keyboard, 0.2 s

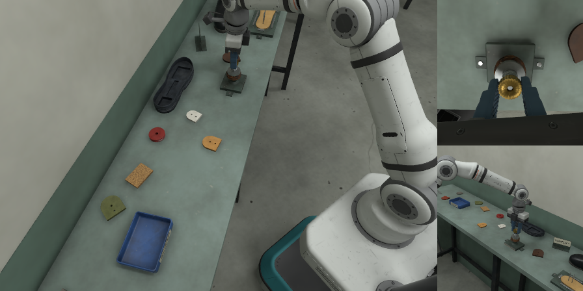R 46 635 782, 0 100 0, 17 0 99, 28. Camera 736, -1 82 57, 100 1 0

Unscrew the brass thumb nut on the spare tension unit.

> q24 x8
